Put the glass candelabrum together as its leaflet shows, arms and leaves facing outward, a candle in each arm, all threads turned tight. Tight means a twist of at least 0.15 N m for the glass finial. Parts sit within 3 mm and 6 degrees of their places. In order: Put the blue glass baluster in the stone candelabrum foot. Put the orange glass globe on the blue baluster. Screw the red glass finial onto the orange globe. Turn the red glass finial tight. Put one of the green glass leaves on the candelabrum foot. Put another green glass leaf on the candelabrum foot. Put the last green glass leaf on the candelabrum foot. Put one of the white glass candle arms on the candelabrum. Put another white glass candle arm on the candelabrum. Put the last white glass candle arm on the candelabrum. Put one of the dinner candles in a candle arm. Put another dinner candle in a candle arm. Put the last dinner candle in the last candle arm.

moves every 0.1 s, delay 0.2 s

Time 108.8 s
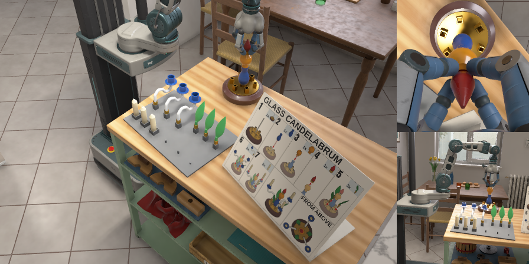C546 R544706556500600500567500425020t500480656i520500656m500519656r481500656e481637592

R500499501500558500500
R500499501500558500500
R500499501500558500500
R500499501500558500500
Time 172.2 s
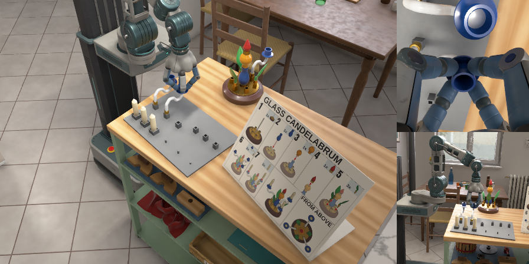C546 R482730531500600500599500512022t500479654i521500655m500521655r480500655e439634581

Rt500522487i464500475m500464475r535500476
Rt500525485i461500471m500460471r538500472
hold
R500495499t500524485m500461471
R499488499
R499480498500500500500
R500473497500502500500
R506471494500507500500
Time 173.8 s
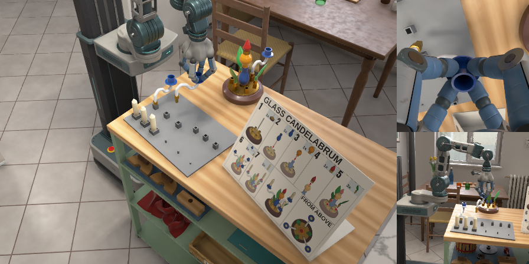C546 R501712523500600501590501456021t500480654i521500655m500520655r481500655e455635575

R536497491499529499500
R536498490500529500500
R535499491500528500500
R535499492499528500500
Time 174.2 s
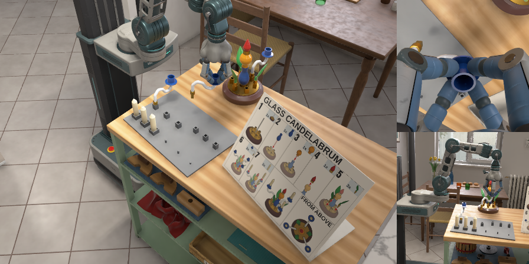C546 R514711520500600500568500427021t500480654i521500655m500520655r481500655e465637571

R534499493499528499500
R534499494499529499500
R533500495500529500500
R532500499500528500500
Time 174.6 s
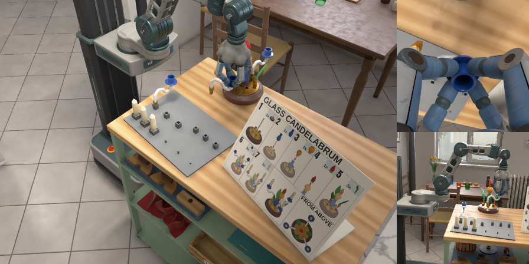C546 R529711516500600500532500405021t500480654i521500655m500520655r481500655e478642567

R529499504499528499500
R524498512499528499500
R520499521500528500500
R514503522500523500500
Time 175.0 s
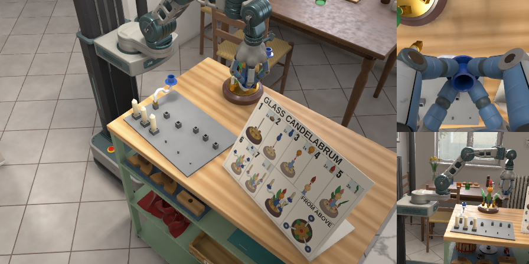C546 R544711516500600500485500401021t500480654i521500655m500520655r481500655e491650565

R508508515500514500500
R502508506
R500505501500501499500
hold
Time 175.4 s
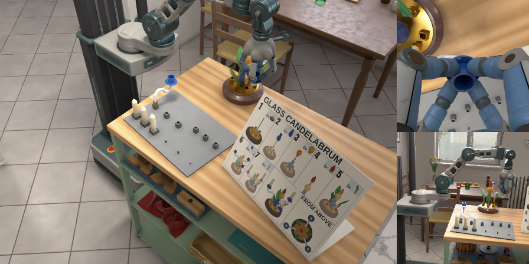C546 R549712524500600500459500409021t500480654i521500655m500520655r481500655e493649569

hold
hold
R499504498500504500500
R497508498500507500500
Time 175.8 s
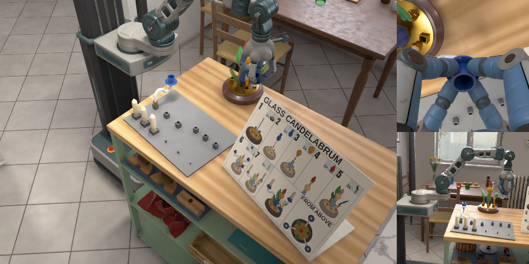C546 R549713524501600500458500409021t500480654i521500655m500520655r481500655e493649569

R498508499500506500500
R499506500
R500505501
R500505501
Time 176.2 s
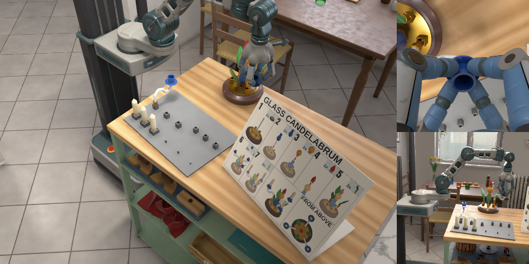C546 R549716523501600500452500412021t500480654i521500655m500520655r481500655e492649569

R501506502
R502507504
R501509504t500523486i461500471m500461470
R501509502
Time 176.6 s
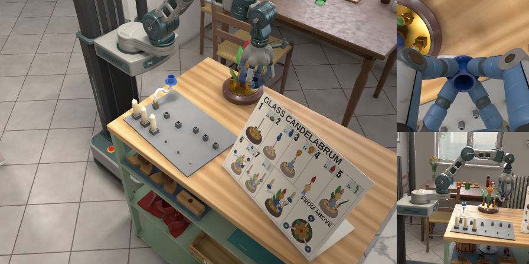C546 R549719524501600500452500412021t500480654i521500655m500520655r481500655e493649569

R500506501
hold
R500500501
hold
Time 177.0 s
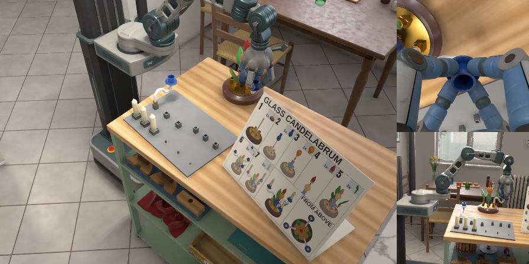C546 R549722524500600500452500412021t500480654i521500655m500520655r481500655e493649570

hold
Rt500512494i478500488m500478488r521500488
Rt500500499i499500500m500500501r499500500
Rt500498500i502500500m500502500r498500500
Rt500496500i504500500m500504500r496500500
hold
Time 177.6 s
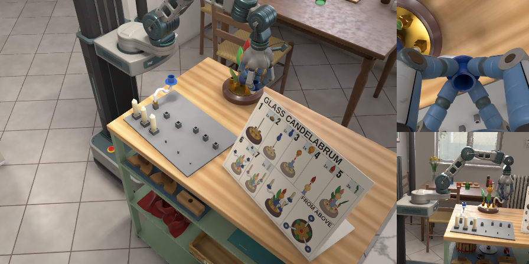C546 R549722525501600500452500412023t500479655i522500656m500521656r480500655e493649570

Rt500498500
Rt500501500
Rt500501500
hold
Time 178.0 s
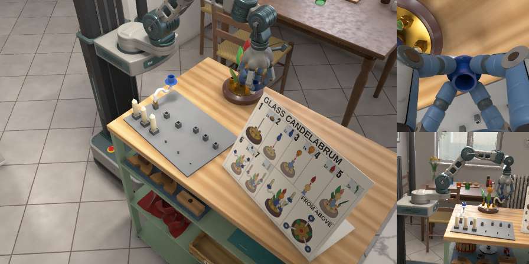C546 R549722525501600500452500412030t500475655i525500656m500525656r476500655e493649570

R500500500
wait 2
Rt500495501i504500500m500505500r494500501
Rt500493502i506500501m500507501r493500502
Rt500492502r493500502
Rt500495502i504500502m500505502r495500502
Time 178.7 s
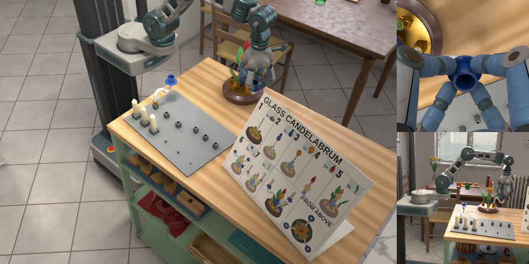C546 R549722525501600500452500412031t500476655i526500656m500526656r475500655e493649570

Rt500497501i503500501m500503501r497500501
hold
hold
R500493500r499500500
R498484500
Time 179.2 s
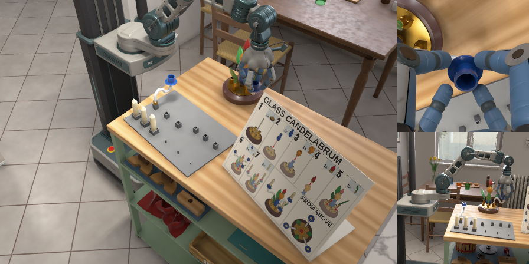C546 R549722525501600500452500412046t500468657i533500657m500533657r468500657e493649570

R489476503500504501500
R478474507500509501500
R465479512500515500500
R455487514500520500500
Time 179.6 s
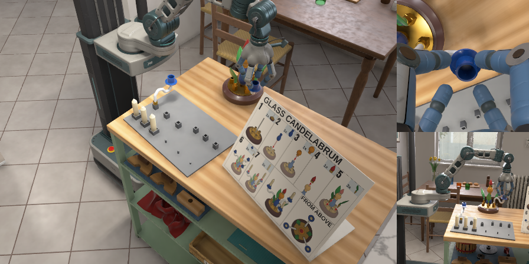C546 R547716525500600500450500413047t500467657i533500657m500533657r467500658e491647571

R449493515500522500500
R448496514501524501500e462484524
R448497514501525501500
R448499513501525501500
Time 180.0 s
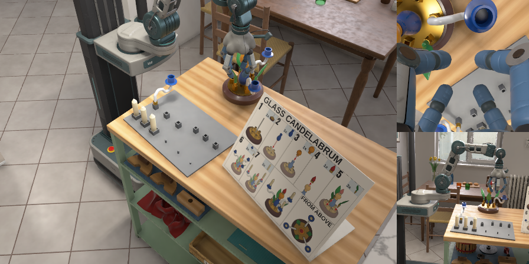C546 R530710531501600499429500429047t500467657i533500657m500533657r467500657e477638581

R448500514501526501500
R448501513500527501500
R448503511500527501500
R448504511501527501500
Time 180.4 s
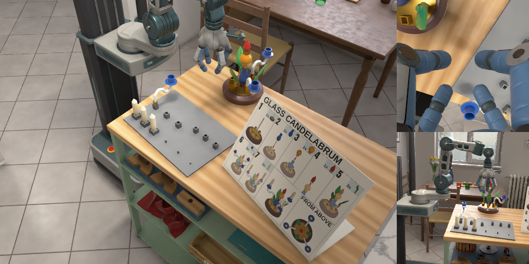C546 R508709537501600500409501460047t500467657i533500657m500533657r467500658e463634592

R448505511501527501500
R449507510501525501500
R454512508500522501500
R463517506500517501500
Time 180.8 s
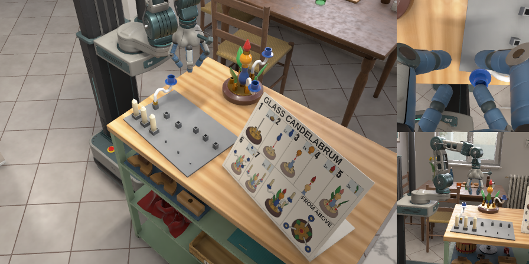C546 R484711542501600500400501502047t500467657i533500657m500533657r467500658e452636608

R479518503501510501500
R493516501
R499510500
hold
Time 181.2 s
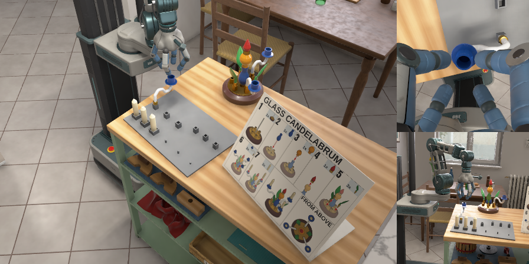C546 R471717544501600500403501522047t500467657i533500657m500533657r467500658e452638613

hold
hold
R500505500
R499512500
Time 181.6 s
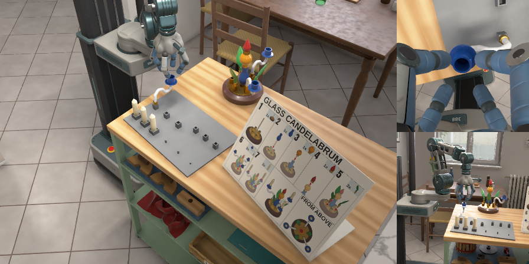C546 R471720544500600500403500523047t500467657i533500657m500533657r467500658e452637612

R499518499
R499521499
R499519500
R500513500499500500500
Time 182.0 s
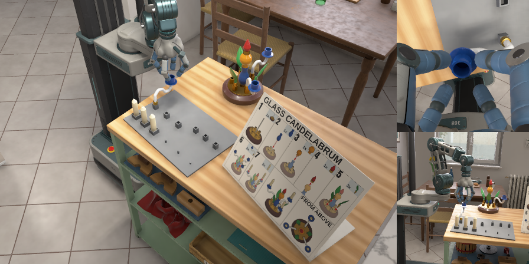C546 R471724544500600500403500523047t500467657i533500657m500533657r467500658e452637610

R500506500
hold
R500500500
Rt500505500i495500500m500494500r506500500
